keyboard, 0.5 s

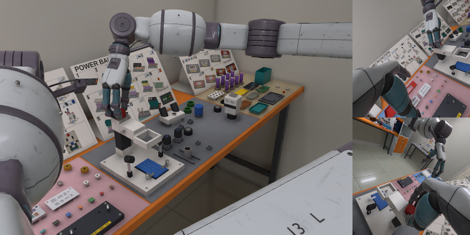R -183 422 854, 0 100 1, -30 0 -95, 30, tips 21 34 153, 30 86 154, 5 82 154. L -297 384 565, 0 100 0, 48 0 -88, 119, tips 22 14 152, 30 -130 154, 6 -130 154. Base. Camera 608, -1 47 88, 100 2 0

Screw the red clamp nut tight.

R> s2 e40 x21 thumb 3 21 -7 index 0 -13 -3 middle 0 -8 -3
